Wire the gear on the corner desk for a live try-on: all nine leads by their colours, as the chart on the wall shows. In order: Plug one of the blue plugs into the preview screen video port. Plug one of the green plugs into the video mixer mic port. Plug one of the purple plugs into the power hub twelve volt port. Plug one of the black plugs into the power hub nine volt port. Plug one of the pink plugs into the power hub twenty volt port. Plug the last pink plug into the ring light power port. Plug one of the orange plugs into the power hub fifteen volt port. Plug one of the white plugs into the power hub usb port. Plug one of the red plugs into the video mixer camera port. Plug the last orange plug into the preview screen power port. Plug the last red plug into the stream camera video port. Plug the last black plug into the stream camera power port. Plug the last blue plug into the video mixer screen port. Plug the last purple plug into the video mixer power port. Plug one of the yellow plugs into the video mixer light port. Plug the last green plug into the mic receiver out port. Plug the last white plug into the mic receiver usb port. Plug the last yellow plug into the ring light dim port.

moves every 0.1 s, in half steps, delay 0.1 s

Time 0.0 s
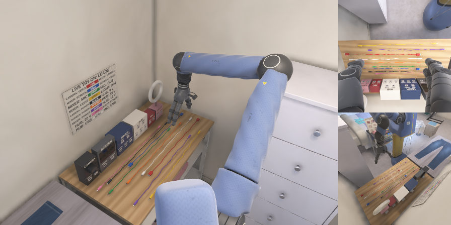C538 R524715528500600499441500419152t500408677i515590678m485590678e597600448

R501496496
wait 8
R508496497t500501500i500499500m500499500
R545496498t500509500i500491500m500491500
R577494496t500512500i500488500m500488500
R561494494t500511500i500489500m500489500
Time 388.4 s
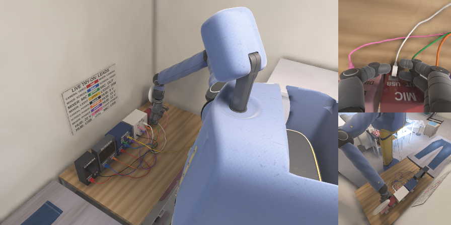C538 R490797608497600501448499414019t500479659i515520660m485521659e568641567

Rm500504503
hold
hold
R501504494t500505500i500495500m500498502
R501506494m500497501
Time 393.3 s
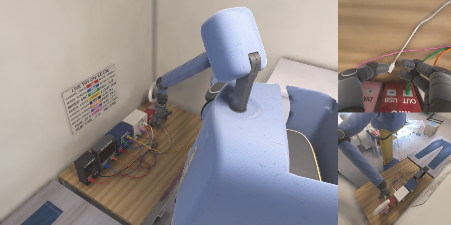C538 R498799601500600504444503417024t500476659i515523660m485522660e573639567

R501522496
R502520498
R500516498
R500512498500502500500m500501500
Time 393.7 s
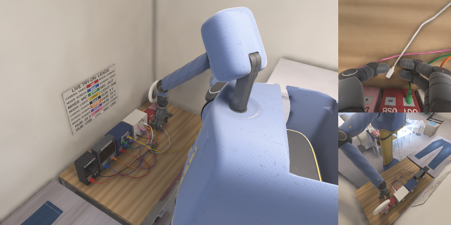C538 R499804601500600504444503417023t500476659i515522660m485522660e572641567

R502506502
R503502508500502500500
R502500512500504500500
R502500516
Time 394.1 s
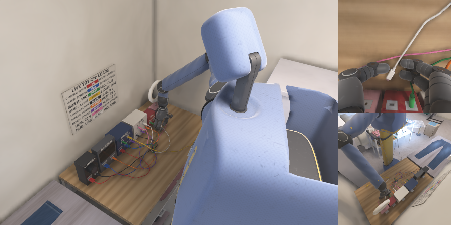C538 R499806602500600503443502418023t500476659i515522660m485522660e571642567

R502498518502504498500
R502498514
R501500508
Rm500497500
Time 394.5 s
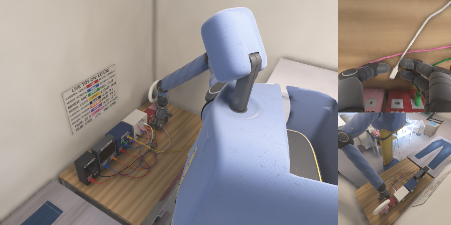C538 R499806605500600503442503419024t500476659i515522660m485524660e570643567

Ri500500501
hold
Rm500496500
hold
Rm500495500
hold
R503500504
R507500509
